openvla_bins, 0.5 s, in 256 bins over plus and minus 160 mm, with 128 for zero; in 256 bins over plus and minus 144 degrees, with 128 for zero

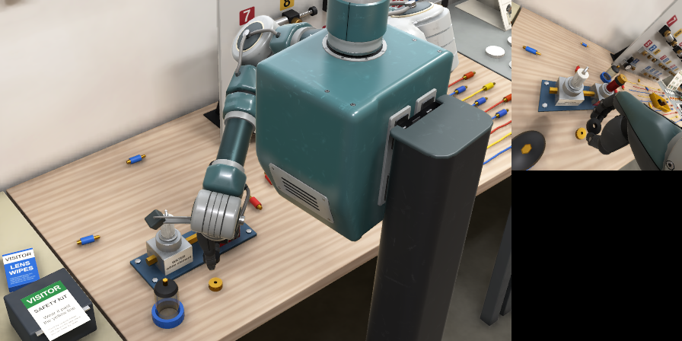R -82 156 1478, 0 78 63, -3 -63 78, 25, tips 15 25 124, 24 65 126, 6 65 126, -10 41 56, -22 41 51. Base. Camera 1136, 1 -78 -63

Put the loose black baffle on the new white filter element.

83 58 114 128 127 127 27 128 128 128 128 128 128 128 128 128 128 130 127 128 128 128 128 128 128
